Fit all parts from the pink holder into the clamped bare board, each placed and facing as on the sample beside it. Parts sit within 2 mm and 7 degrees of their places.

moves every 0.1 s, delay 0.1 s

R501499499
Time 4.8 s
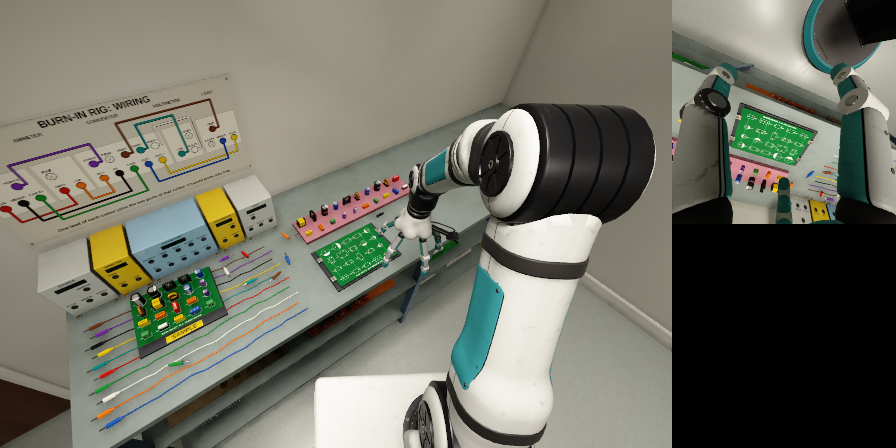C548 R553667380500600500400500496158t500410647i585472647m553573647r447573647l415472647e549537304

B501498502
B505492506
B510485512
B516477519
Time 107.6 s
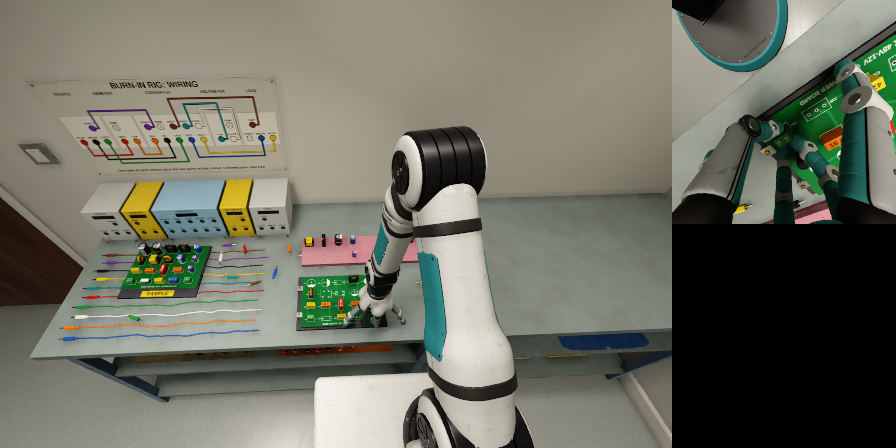C548 R530719353500600500496500600010t500486646i589471645m507510646r493510646l408470644e535557330

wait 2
Rt500506497m498496498r502495498
Rt500500499m500499500r500499500
Rt500499500m500501500r500501500
Rm501501500r499501500
Rt500499500
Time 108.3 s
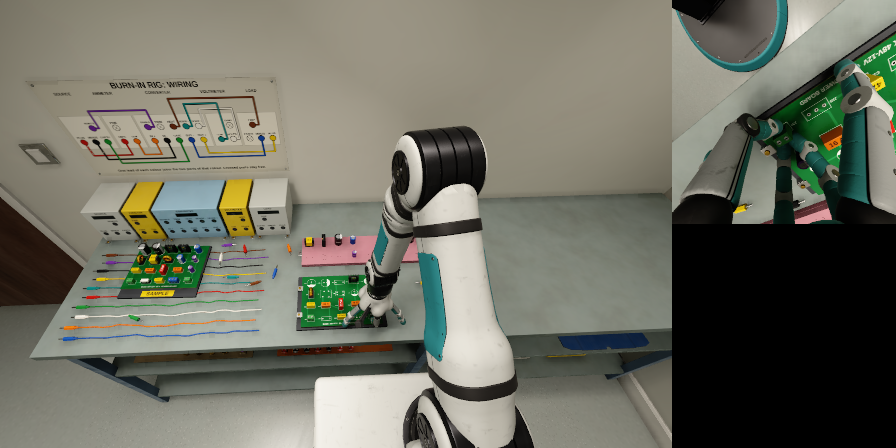C548 R530719353500600500496500600012t500484646i589471645m507511647r492511647l408470644e535557330

Rm501501500r499501500
Rt500495500i502499499m504504500r496505500l499500499
Rt500492500i512496494m505507500r493509500l489497493
Rt500493500i516495491l485495490
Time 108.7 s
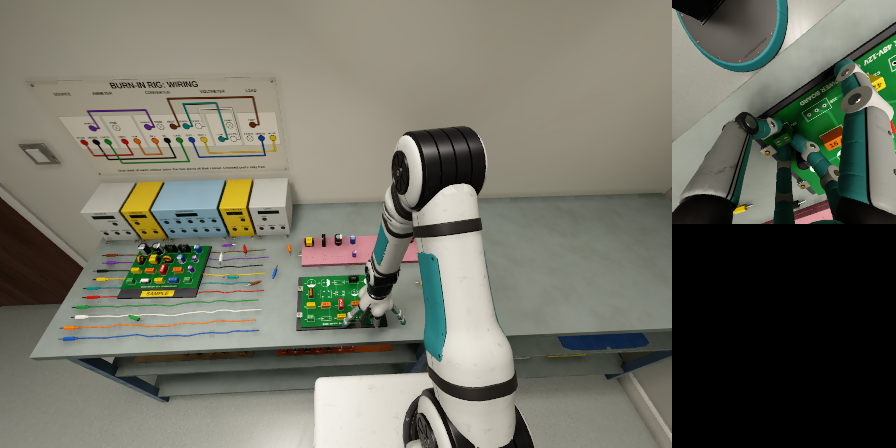C548 R530719353500600500496500600017t500481646i590471645m509513646r491513646l408470644e535557330

Ri515495490r497504500l484495489
Ri511496491l489496492
Ri509497492l493498494
R501496499i508498494l495498496
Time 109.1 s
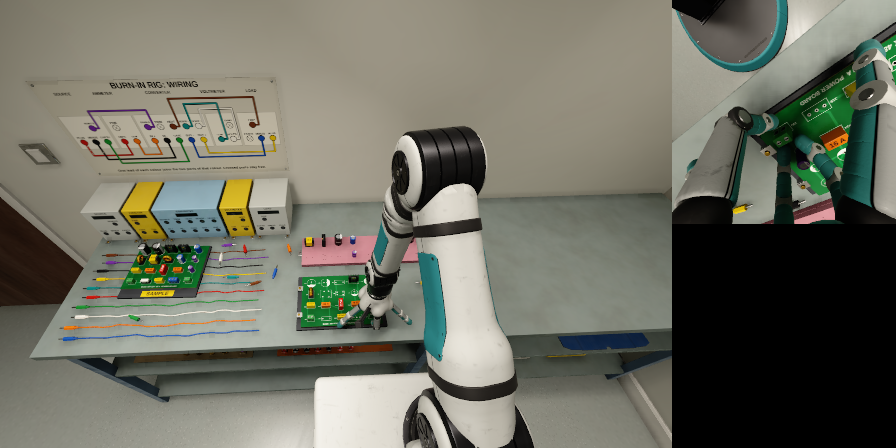C548 R530719353500600500496500600030t500476646i606465634m513518646r486519646l391465633e535557330

R501489499t500503499i504499497m498497499r502498499l497499497
R502482501t500507497i497501503m497495497r503495497l501500501
R503476506t500500501i501500500m501500500r500500501l498499498
R507476516500499500500t500499500m501501500r500500501l499500499
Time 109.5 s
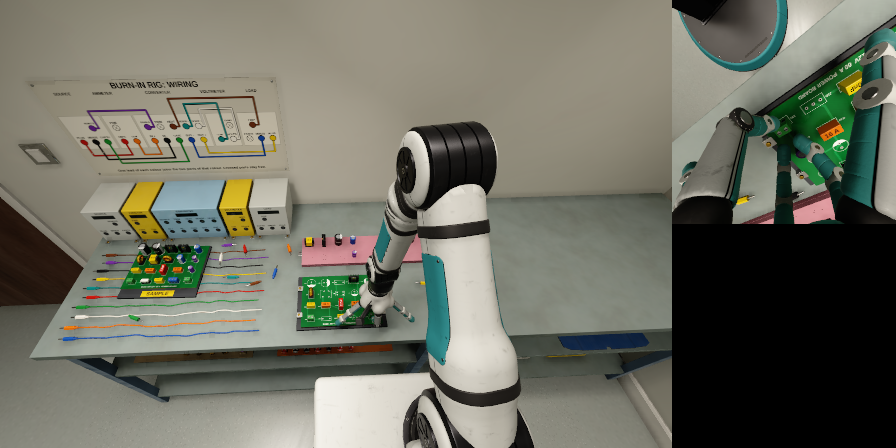C548 R531714353500600500496500600023t500480645i610464631m511515645r488516645l389464631e535554327

R513481532500498500500t500498502m502503502r498503502
R519489546499497500500l498500498
R522496554499496500500t500500501l497499497
R523499558500496500500
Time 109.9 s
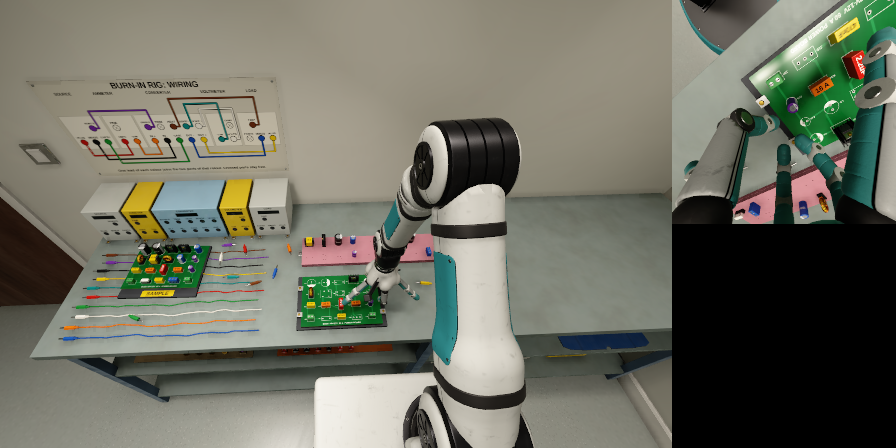C548 R537707369500600500492500600028t500478647i613464629m513518646r487518647l390464632e540551325

R524499558501496500500
R524499557501496500500
R523499558501496500500
R523499558501497500500
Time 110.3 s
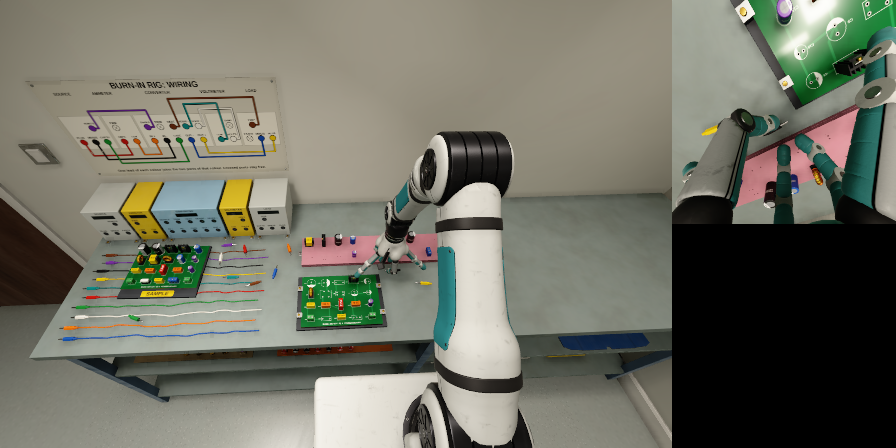C548 R547707395500600500486500599029t500477647i613464629m513518647r486518647l388464630e546561333

R523499558501497500500
R522499555501496500500
R521500550501497499500
R516501538501498499500
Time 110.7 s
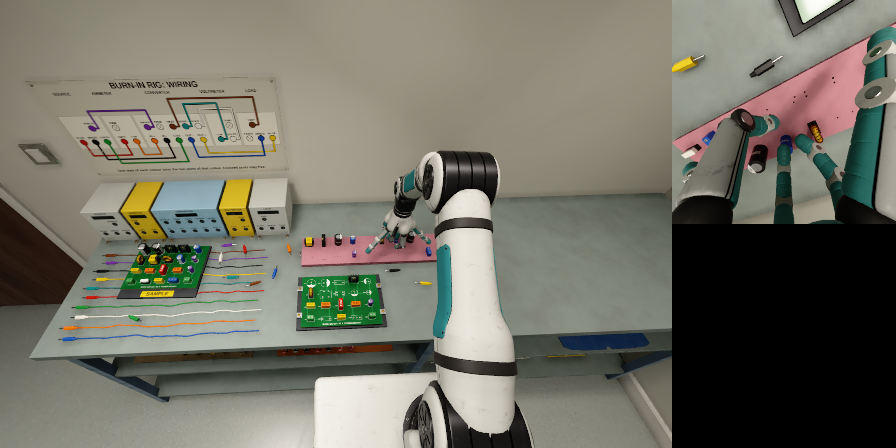C548 R556707419499600499480500598029t500477647i613464629m513518647r486518647l388464630e551575342

R509503522501498500500
R504503509
R501502503
hold
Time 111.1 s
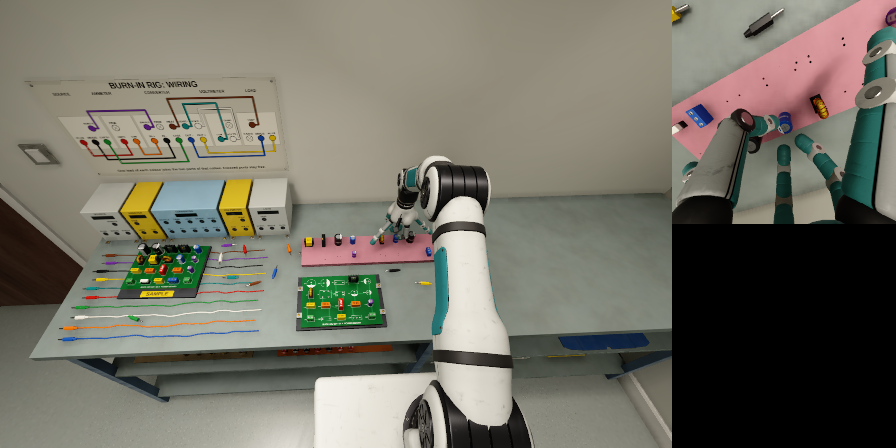C548 R560709428500600500478500598029t500477647i613464629m513518647r486518647l388464630e553585346

R500500499
hold
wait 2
R500508499
R500516499
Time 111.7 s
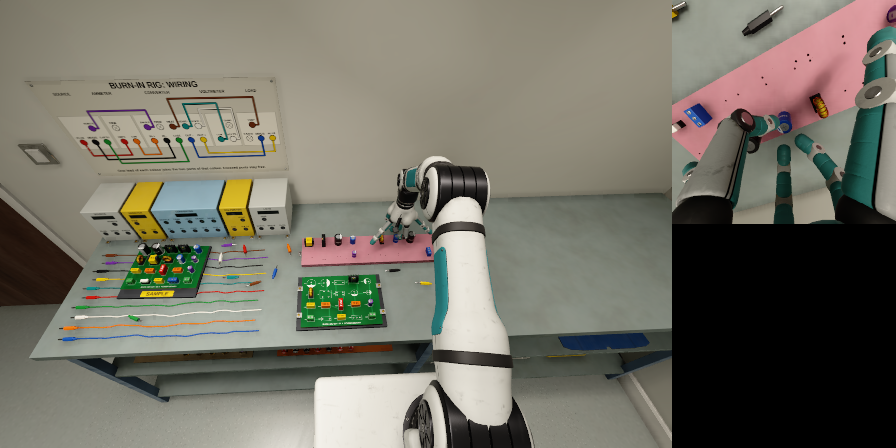C548 R560709429500600500478500598029t500477647i613464629m513518647r486518647l388464630e553585347

R501516499
R501511499t500502500m499498500r501498500l499500499
R501508498t500506500m497496500r503496500
R500504499m497496500r503496500
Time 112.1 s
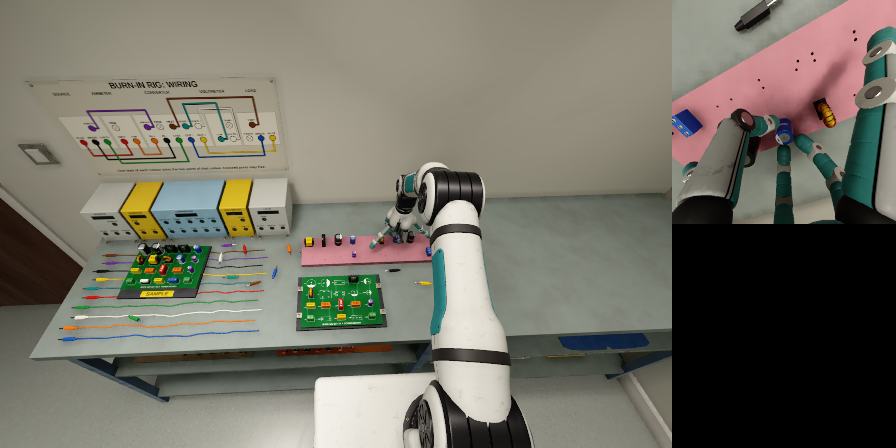C548 R560716428500600500478500598029t500478647i613464629m513518647r487518647l388464630e553590348

R500501499t500506500m497496500r504495500l498499498
Rt500506500m497495500r504495500
Rt500500499m500499499r502497499
R501499499t500505497i499500501m497496497r503496497l499500499
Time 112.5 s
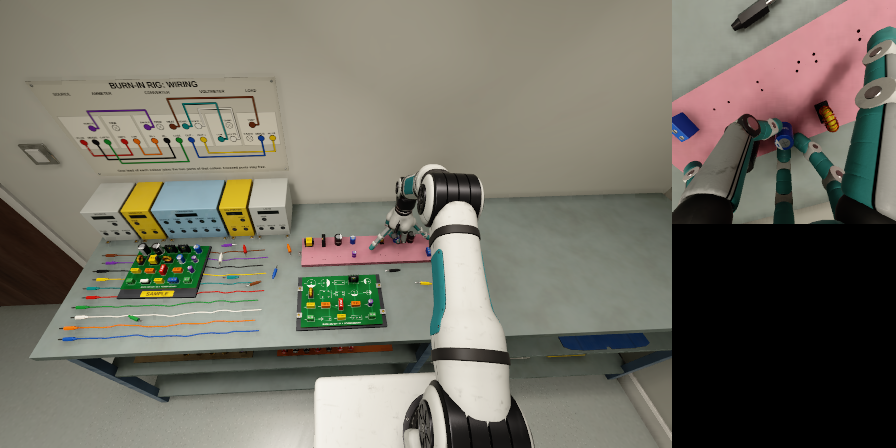C548 R560717429500600500478500598019t500483648i613464629m511515648r489514648l389464631e553591348

R501493499t500510494i495501505m494493495r505493495l503501502
R500484498500501500500t500514492i494502505m492491494r506492494l506502505
R497475495500503500500i494502505m493491494l507502506
R493470490500507500500t500512493i494502505r506492494l505502504
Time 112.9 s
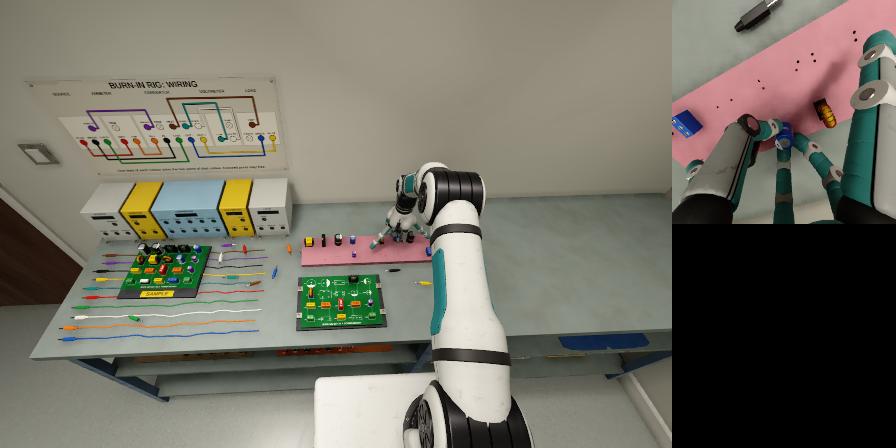C548 R560714428500600500479500598017t500484647i610464632m510514647r490513647l393465634e553588347

R484471477500518500500i494502505l503501502
R474476464500529500500i494502505l503501502
R466486454500536500500i494502504l503501502
R462495449499540500500i495502503l504501503
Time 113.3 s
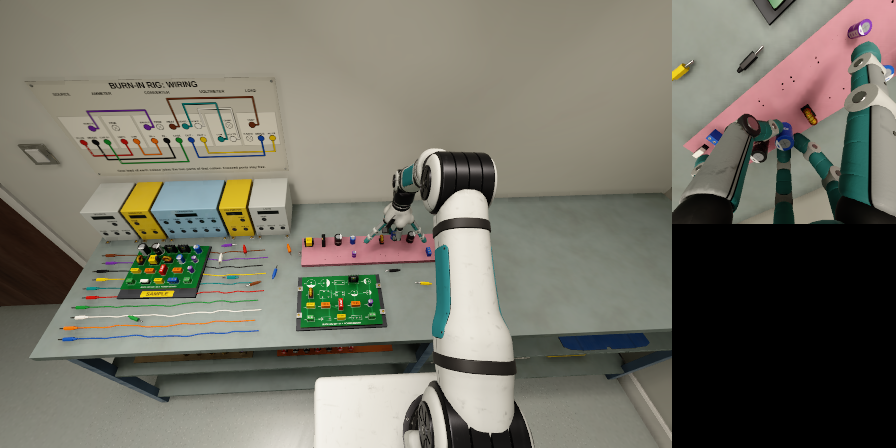C548 R552703419500600501505499600017t500485646i603467638m510514647r490514646l399467639e549573341

R461499447499542501500
R461499448500542501500i495501503
R462502448500541500500i494502503l499500499
R463505450499541500500
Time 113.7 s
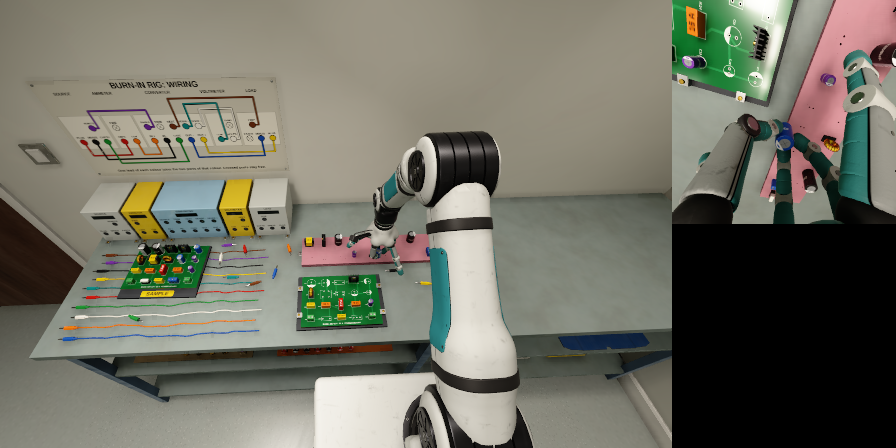C548 R535701397500600501562499578017t500485646i597469641m510514647r490514646l402468641e541560332

R466511454499538501500
R470517458500534501500t500511494i496501502
R480519470500524501500
R490518484500513501500
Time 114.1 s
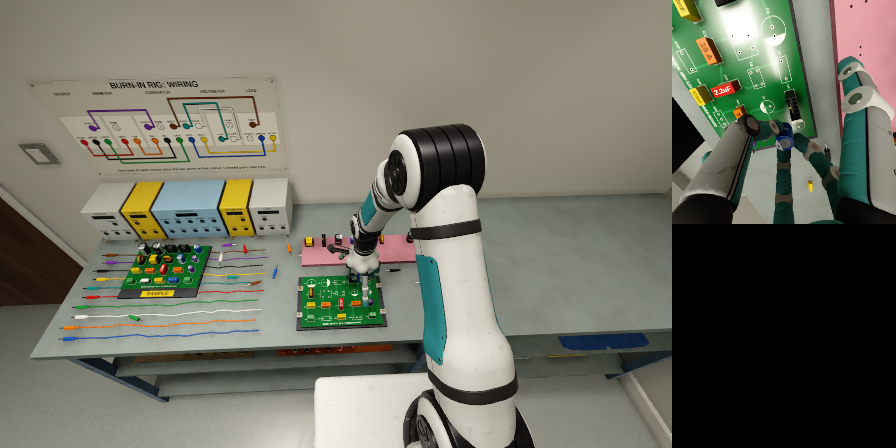C548 R520706377500600500594500533017t500485646i592470644m510514647r490514646l405469643e532555327

R497514494
R500509498499501500500
R501504499
hold
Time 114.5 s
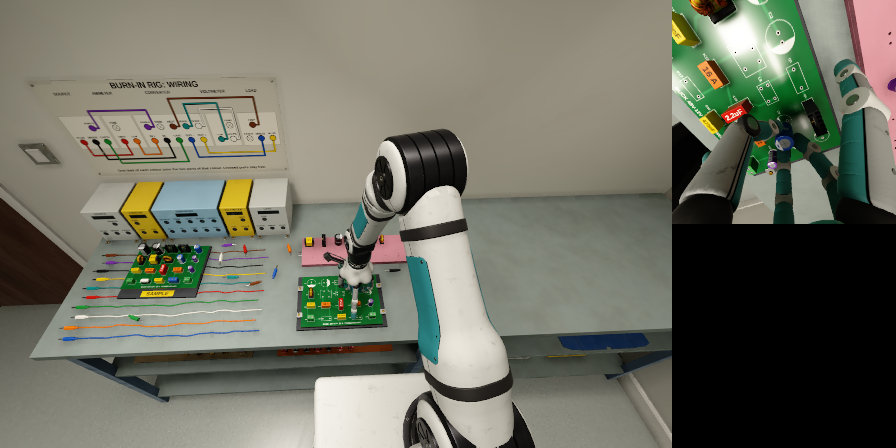C548 R517713373500600500598500521017t500485646i589471645m510514647r490514646l405469643e529559330

R501499499
hold
hold
R501502499
R500505499
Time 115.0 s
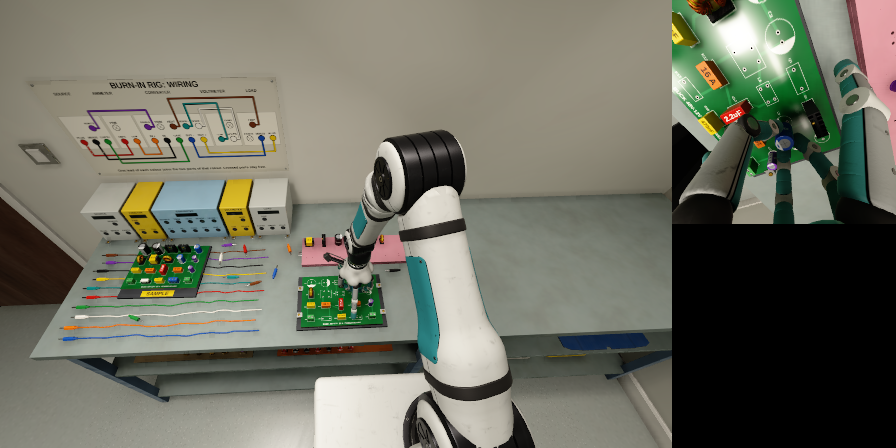C548 R517713373500600500598500521017t500485646i589471645m510514647r490514646l405469643e529559330

R500506499
R501505499
R501504499
R501503499
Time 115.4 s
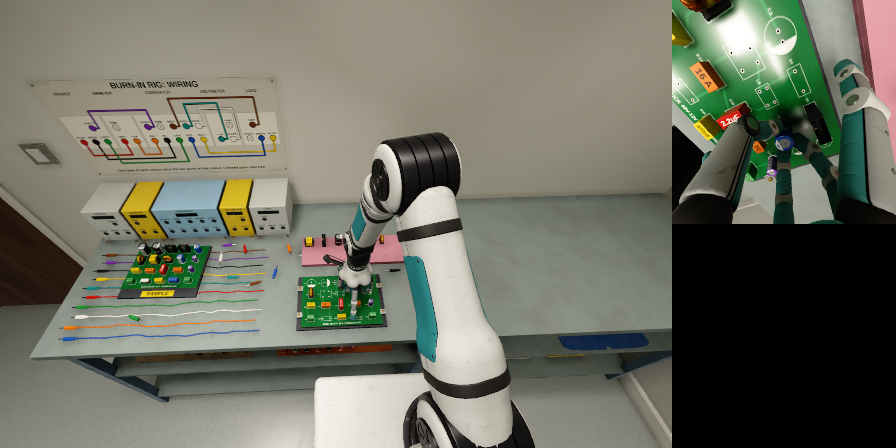C548 R517716373500600500598500522017t500485646i589471645m510514647r490514646l405469643e528561331

R501502500
hold
hold
Rt500509495m495492495r506494496
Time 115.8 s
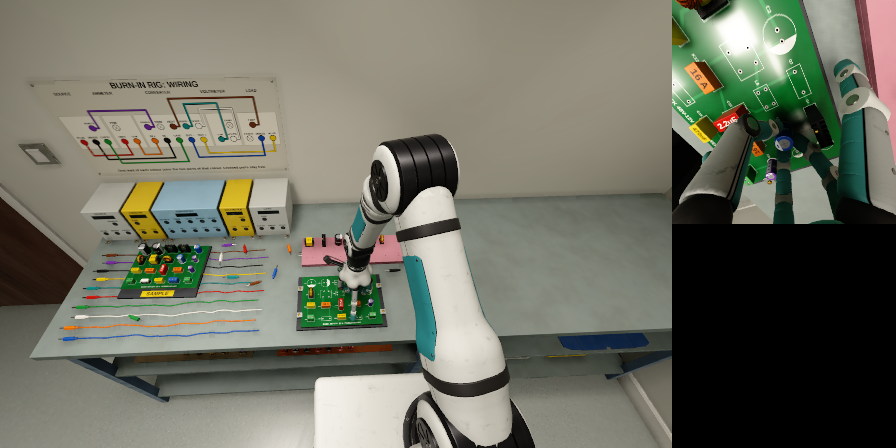C548 R517717373500600500598500521017t500484646i589471645m510514646r490514646l405469643e528562332

Rt500503498m498497498r502498498l499499499
Rt500499500m500501500r500501500l499500500
hold
Rm501501500r499501500l498500499
Rt500499500
Rt500497500i504499498m502502500r498502500l497499498
R501499499t500495500m503503500r498503500
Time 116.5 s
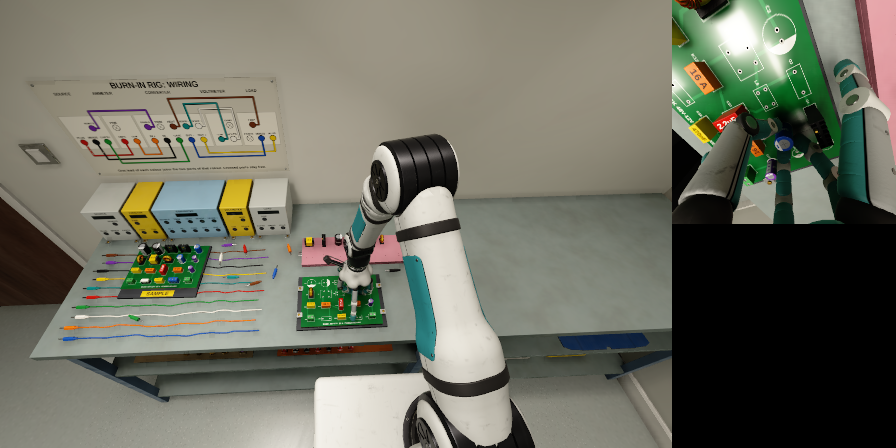C548 R517717373500600500598500521021t500483647i589471645m511515647r489515646l404469643e528562332

Ri505498497m502503500l497499498
Ri512496493l494498496
R501498499i513496492l489496491
R501493499i513496491l491497493
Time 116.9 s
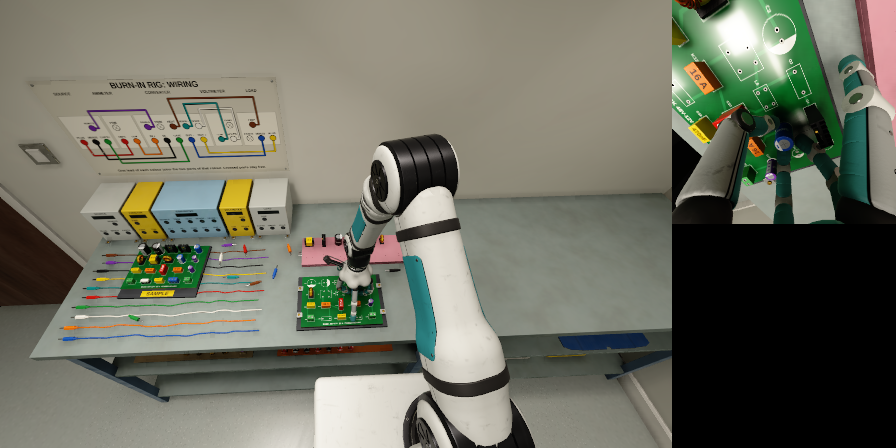C548 R517717373500600500598500522028t500478647i595469642m513518646r487518646l402469641e528562332

R501487499i511497492l494498495
R501480499501499500500i508497493l490496491
R501475502501498500500t500501500i506498495m500499500r501499500
R501479513500491500500r501500500
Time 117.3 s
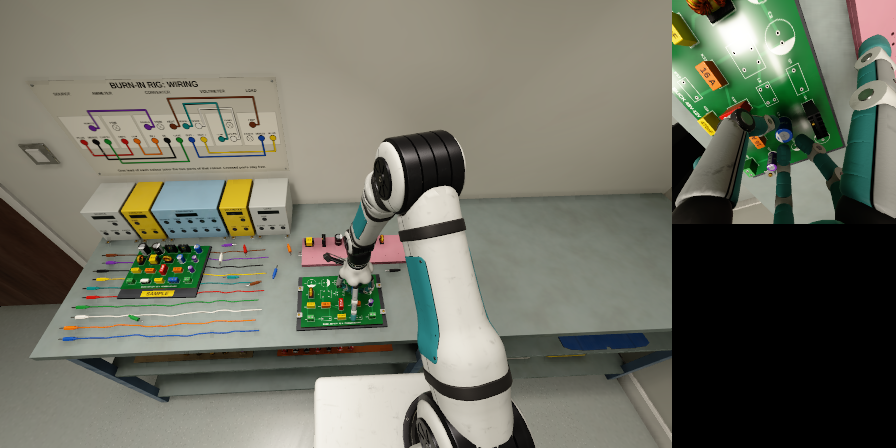C548 R517712373500600500598500522029t500478647i609465632m513519647r487518646l396467637e529558329

R502486527499482500500t500505498i500500499m498496498r503497498l495498496
R503493546499470500500t500502500i500500499m499498500r501498500l496499496
R503498561500460500500t500503499i499500500m498498499r501498499l497499497
R504502563500458500500t500499501i502499499m500501501r499501501
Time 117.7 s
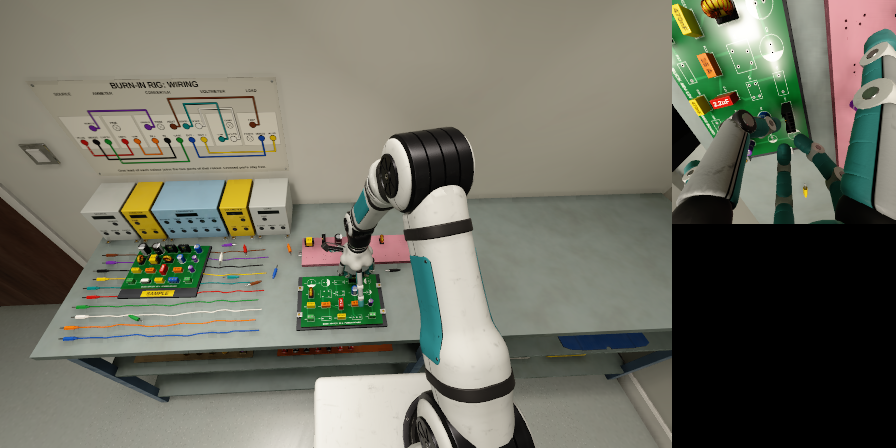C548 R517706386500600500588500548023t500481646i611464630m512516646r488516646l389464631e531559330

R503504556501462500500t500501500m499500500r501500500
R503506538501474501500t500504498i499500501m498497498r502497498l502501502
R502507520501486501500t500499500i500501500m501500500r500501500l499500499
R501506507501494500500t500503499i498501502m499498499r501498499l501500501
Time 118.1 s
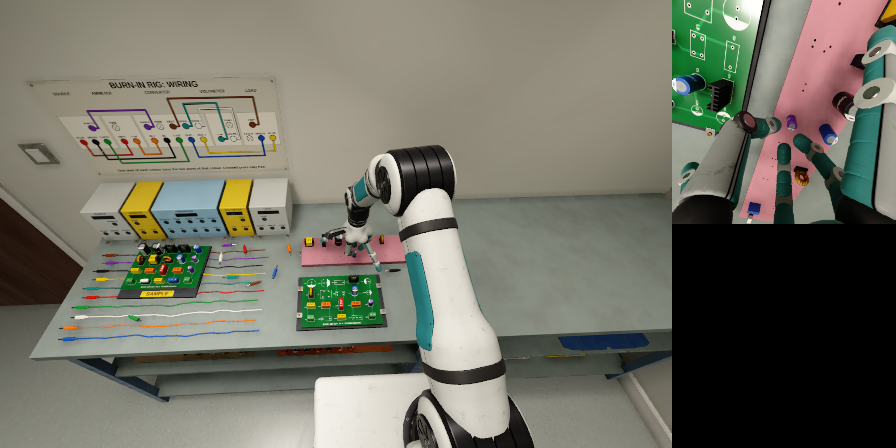C548 R519708409500600499551501586022t500482646i613463629m511516646r489516646l388463630e532571339

R501505501t500504498i495502504m497497499r502497499l505502505
Rt500507496i494502505m496495497r504495497
Rt500505498i494502505m497496498r503496498l506502505
Rt500494503i505498496m502503502r498503502l496499496
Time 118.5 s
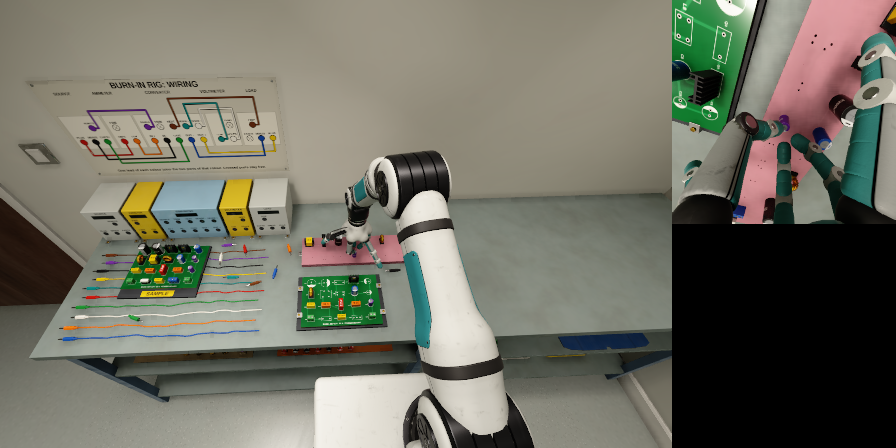C548 R519710411500600500547500588014t500486643i608465633m509513644r491513644l391465633e532574341

Ri506498495
R501500499m503504503
R501507499l497499497
R501514499r499501501
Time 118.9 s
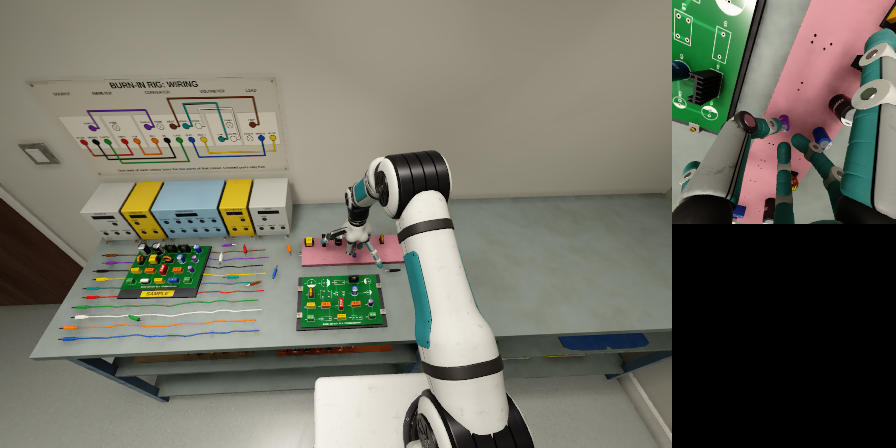C548 R519711411500600500547500588021t500481646i612464630m511515646r489515646l388464630e532574341

R500516499
R501513498t500501500m500499500r500500501
R501508498t500505500m497496500r502496500
R501504499r503496500
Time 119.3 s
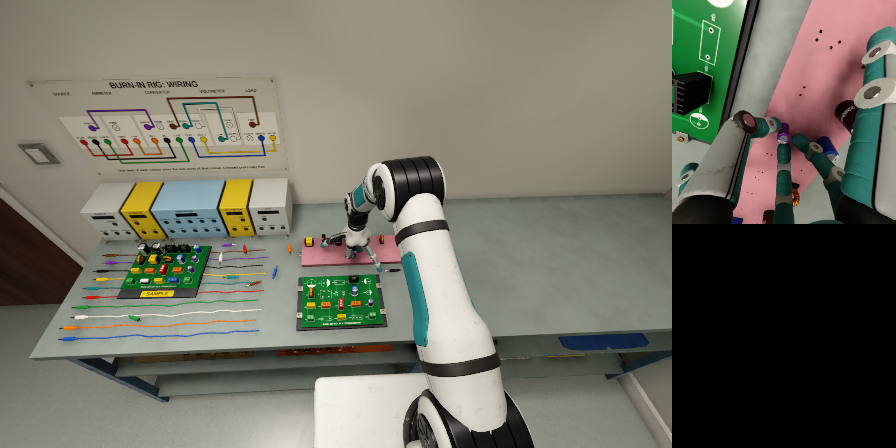C548 R519717411500600500547500588023t500481646i613464629m511515647r489516647l387464629e532579343

Rt500505500m497496500r503495499
Rt500505500m497496500r504495500
Rt500499500m500499500
Rt500503498i499500501m498497498r502497498l501500501
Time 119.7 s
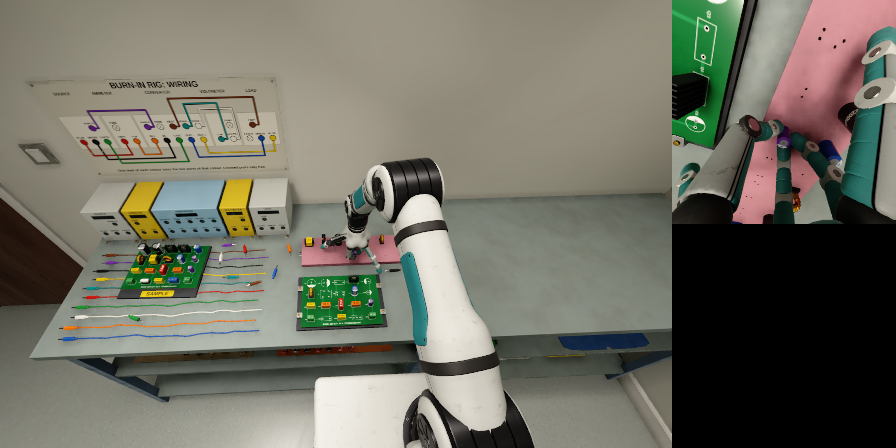C548 R519718411500600500547500588013t500485647i613464629m508512647r491512647l387464629e531580343

R501494499t500508495i495502504m495494495r504494495l504501503
R501488499t500513492i494502505m493491493r506492493l506502505
R502480495i494502505m494492494l506502505
R504476489i494502505m494492495l506502505
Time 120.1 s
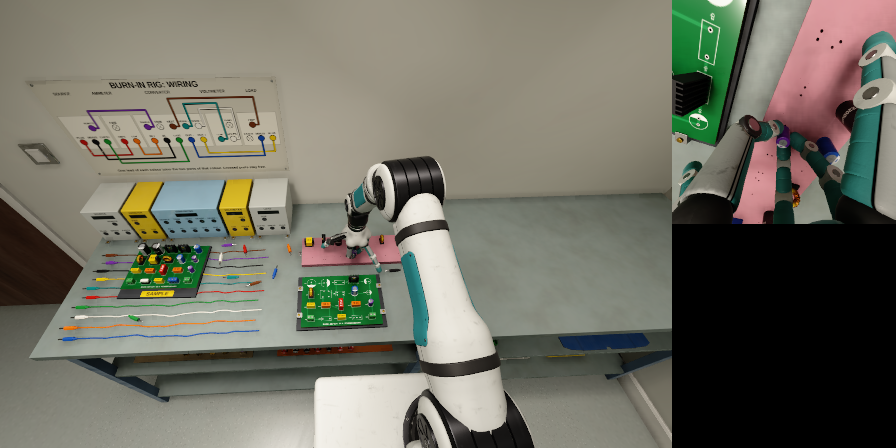C548 R519716411500600500547500588011t500486646i609465632m508510646r492511646l390465631e532578342

R508480476t500511494i494502505l506502505
R512487461i494502504l506502504
R516494449i494502504l506502504
R517498443i493502504l506502504
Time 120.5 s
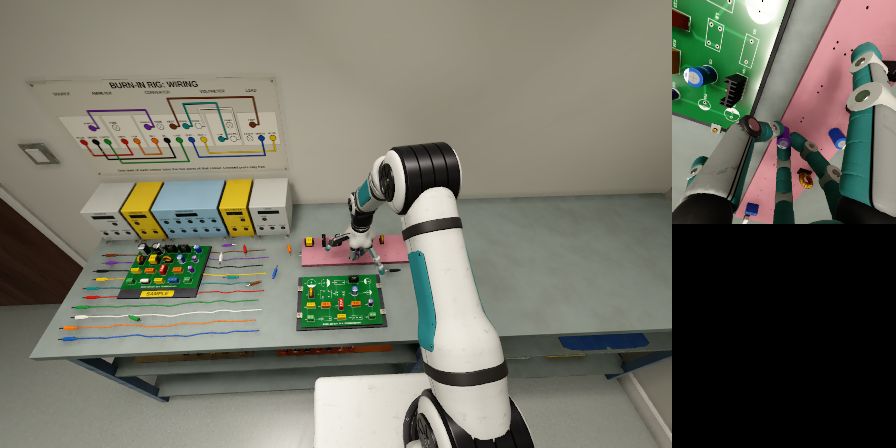C548 R521708401500600500547500588011t500486646i602467638m508511646r492511646l397467637e533567336

R517504445i493502504l507502504
R515508452i493502504l506502504
R510512467i493502504l506502504
R505513482i494502503l505502503
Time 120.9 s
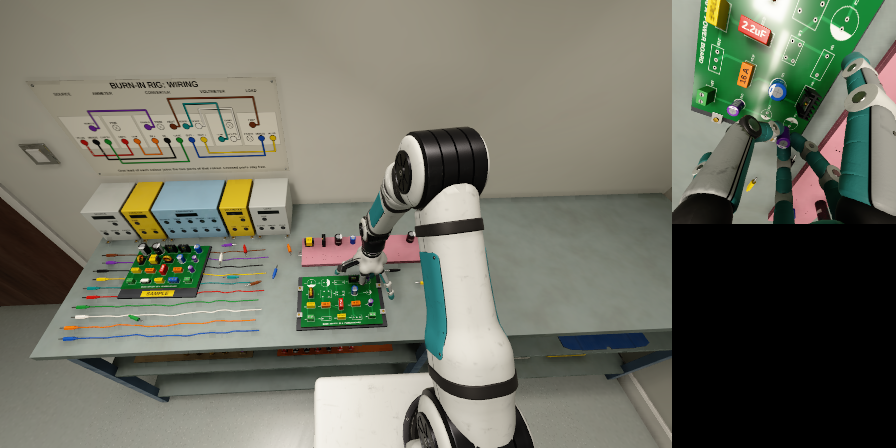C548 R528710378500600501547499588011t500486646i595469642m508511646r492511646l404469641e536557330

R503510492l505502503
R502506497
R501503499
hold
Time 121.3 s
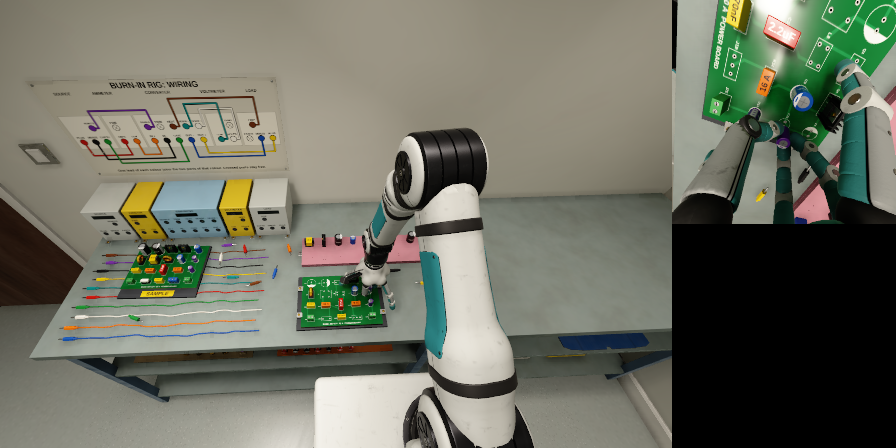C548 R529714373500600500547500588011t500486646i589471645m508511646r492511646l410471645e536559331

hold
R501502500
R501505500500499500500
R501506500
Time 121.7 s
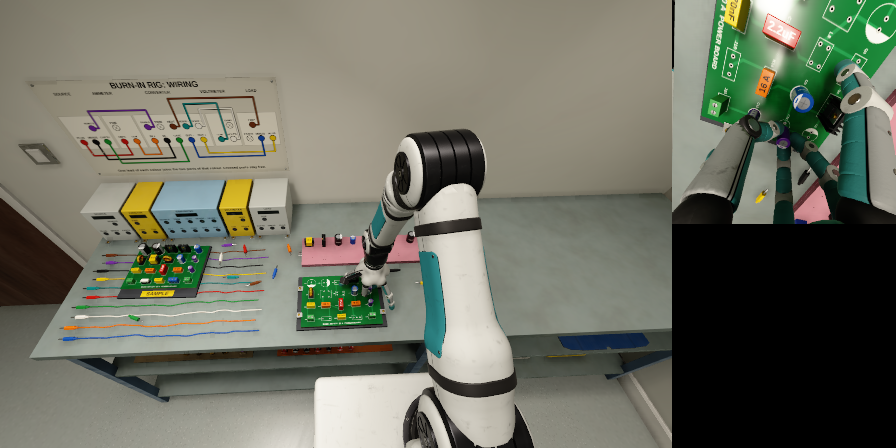C548 R529715374500600500547500588011t500486646i589471645m508511646r492511646l411471645e536560332

R501505500
R501504499
R501503499
R501502499
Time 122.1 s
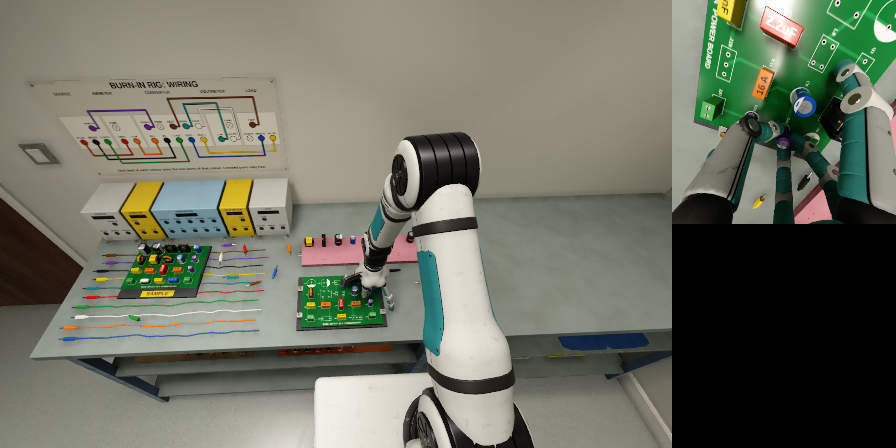C548 R529718374500600500546500589011t500486646i589471645m508511646r492511646l411471645e536562333

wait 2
Rt500506497m497496497r503496497
Rt500499500m500499500r500499500
Rm500501500r500501500
Rt500499500m500501500r500501500
Rm501501500r500501500
Rt500499500m501501500r499501500
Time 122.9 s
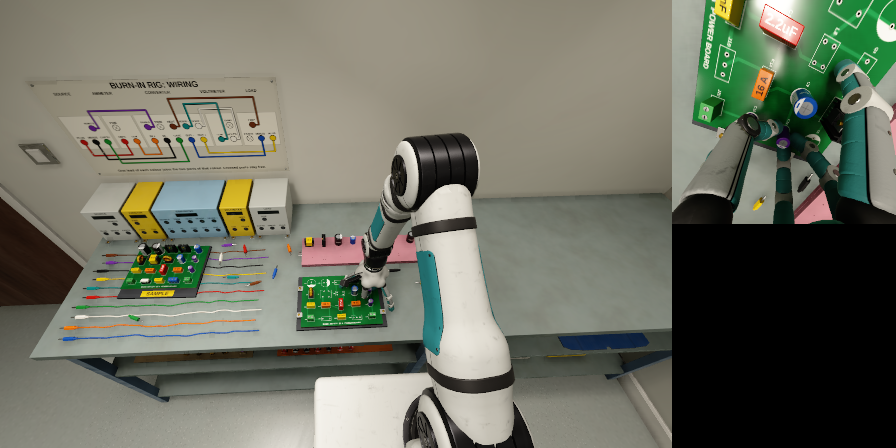C548 R529719374500600500546500589014t500484646i589471645m508512647r491512647l411471645e536562334

Rt500496500m503503500r497503500
Rt500495499
Rt500497500i506498497m502503500r498503500l494498497
Ri513496493l487496492
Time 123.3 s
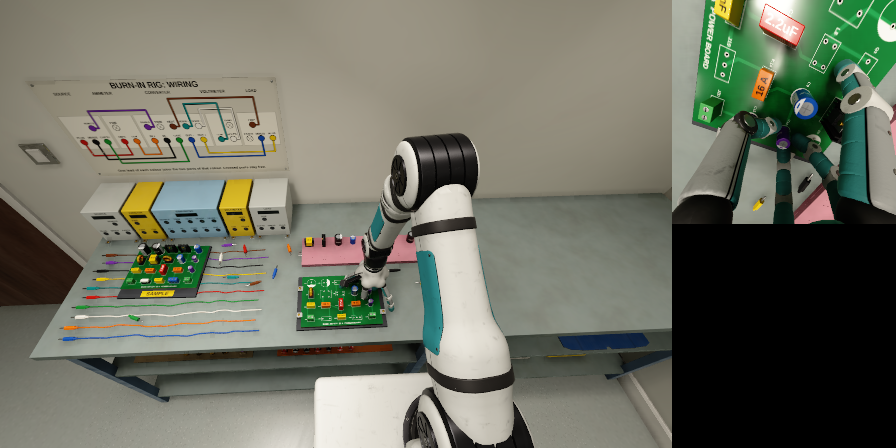C548 R529719374500600500546500589021t500481646i589471645m511514646r489514646l411471645e536562334

R500495499i513496492m501502500l487495492
R500489499i513496492l487496491
R503481500i512496491l488496491
R507474503500499500500l490497492
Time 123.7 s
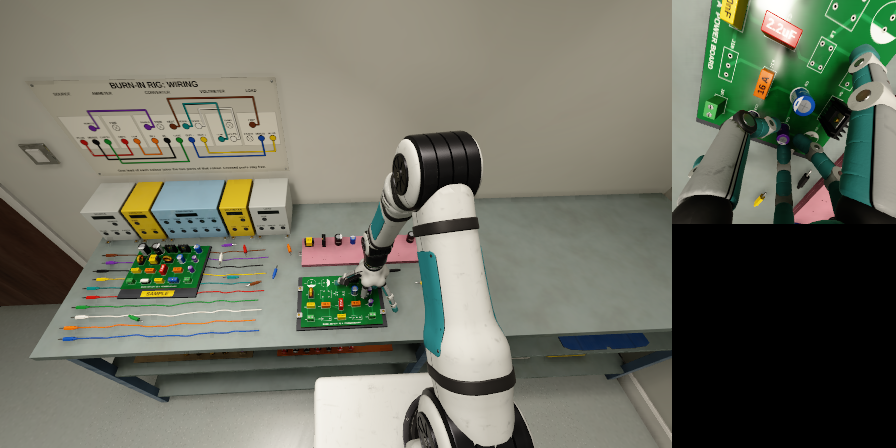C548 R529716373500600500546500589023t500480646i604466636m512516646r488516647l396466637e536561332

R518473509500497500500i506498494
R533479517500494500500i504499496
R546487524500491500500l498499498
R553494529500489500500
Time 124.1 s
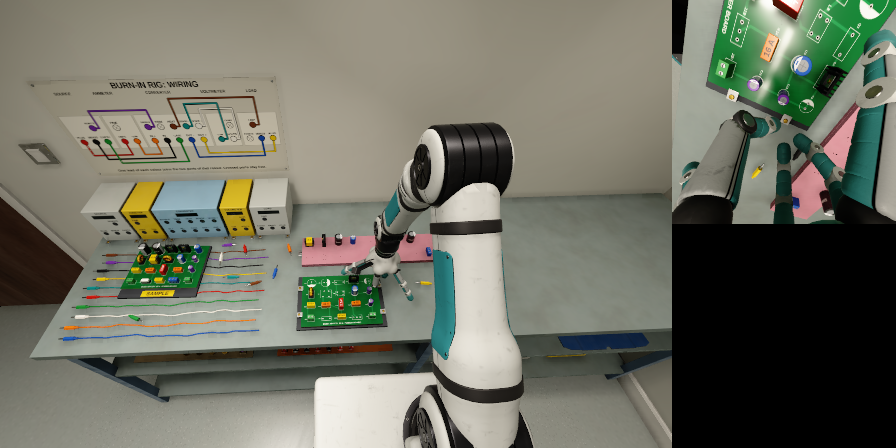C548 R539706380500600500540500592024t500480646i612464630m512516646r488516647l388464630e541555328

R556498531500489500500
R557499531500489500500
R557499531500488500500
R557499531500488499500
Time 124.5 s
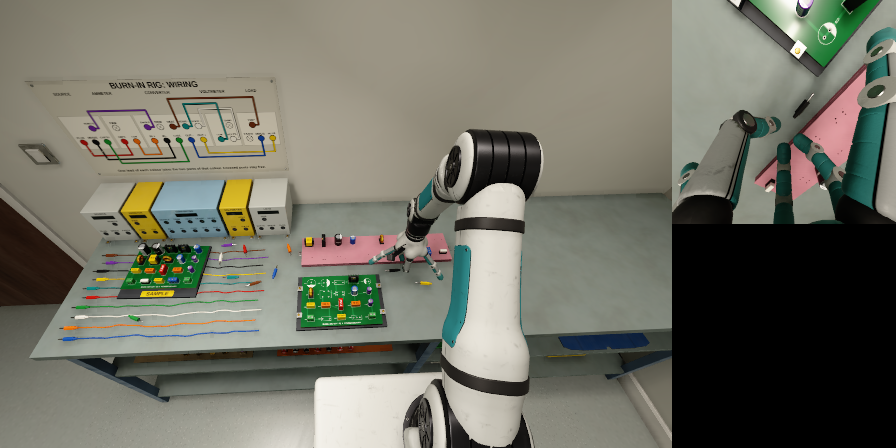C548 R563705393499600500524501597024t500480646i612464629m512516646r488516647l387463629e554560332

R557499531501488499500
R557500531501489499500
R554502530501490499500
R548507527500490500500
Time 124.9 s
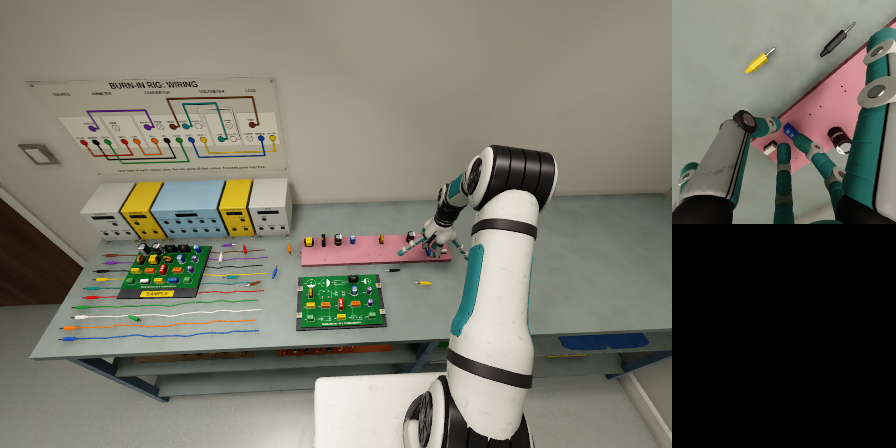C548 R588705407500600500506500600024t500480646i612464629m512516646r488516647l387463629e566569337

R537510520500492500500
R522512511501496499500
R509511504501498499500
R502508501
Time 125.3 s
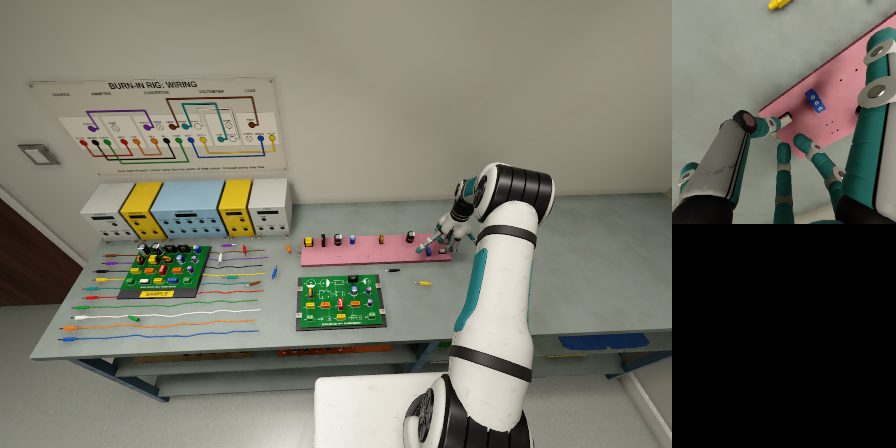C548 R602710414499600500496500600024t500480646i612464629m512516646r488516647l387463629e574582340

R500504500
hold
hold
hold
hold
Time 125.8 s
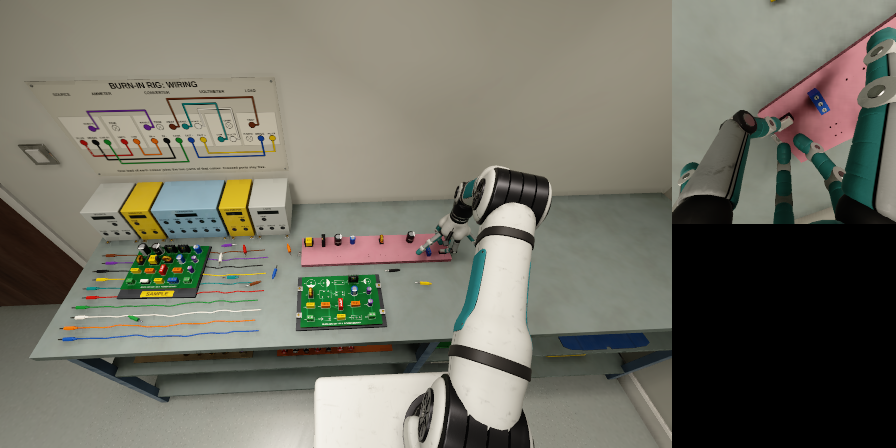C548 R602712415500600500496500600024t500480646i612464629m512516646r488516647l387463629e575584341

hold
R498499499
hold
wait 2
R500506498
